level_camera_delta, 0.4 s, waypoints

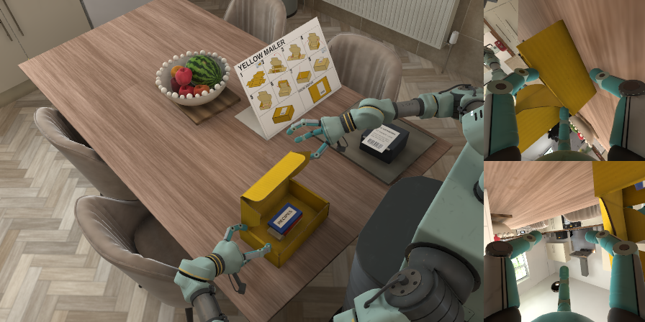R 86 964 903, -93 37 -7, -16 -58 -80, 79, tips 0 -48 147, 40 22 147, -42 24 147. L -68 1063 604, 59 51 62, -35 86 -37, 88, tips 0 52 146, 45 -26 147, -45 -26 146. Base. Camera 1127, -7 75 66, 100 9 0

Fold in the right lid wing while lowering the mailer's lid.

R497499458506473496502t500500500i503504501m500500500 L501518497497500503485i494524498m502519498 B500500500
